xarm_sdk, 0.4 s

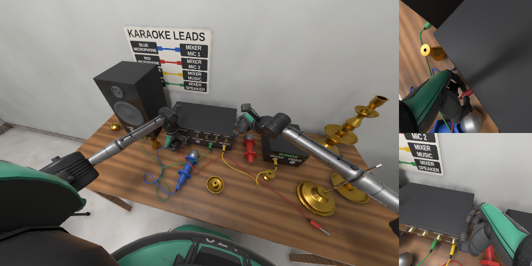R 546 -27 148, 3 52 -85, 100 -8 -1, 14, tips 17 26 107, 17 68 108, 6 43 74, -10 40 66, -21 39 60. L 473 205 32, -1 -61 -79, 1 -79 61, 3, tips 18 -34 106, 19 -58 108, 7 -45 63, -10 -43 56, -22 -42 51. Base. Head 14 45. Camera 102 20 594, 65 17 -74, 24 -97 -1
right.set_servo_cartesian([546.4, -26.6, 148.1, -179.5, -31.6, 85.2])
right.set_gripper_position(128)
right.move_thumb(17.2, 26.0, 106.6)
right.move_index(17.4, 67.5, 107.6)
right.move_middle(6.5, 43.3, 73.9)
right.move_ring(-9.8, 40.2, 66.2)
right.move_little(-21.2, 39.0, 59.9)
left.set_servo_cartesian([472.6, 205.3, 32.4, 142.6, 0.9, 0.3])
left.set_gripper_position(25)
left.move_thumb(18.3, -33.6, 106.2)
left.move_index(18.8, -58.1, 108.3)
left.move_middle(6.7, -44.7, 62.9)
left.move_ring(-9.9, -42.7, 55.7)
left.move_little(-21.7, -41.7, 51.0)
base.move(0.0, 0.0, 0.0)
head.move(14.0, 45.0)

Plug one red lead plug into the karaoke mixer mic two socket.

right.move_thumb(17.2, 25.8, 106.6)
right.move_index(17.4, 67.7, 107.7)
right.move_middle(6.5, 43.3, 74.0)
right.move_ring(-9.8, 39.9, 65.8)
right.move_little(-21.0, 38.9, 60.0)
left.set_servo_cartesian([476.8, 205.3, 32.6, 142.6, 0.8, 0.3])
left.set_gripper_position(0)
left.move_thumb(18.7, -36.8, 104.8)
left.move_index(19.5, -53.3, 106.1)
left.move_middle(6.7, -44.5, 63.2)
left.move_ring(-10.2, -42.5, 55.8)
left.move_little(-21.0, -40.9, 51.8)
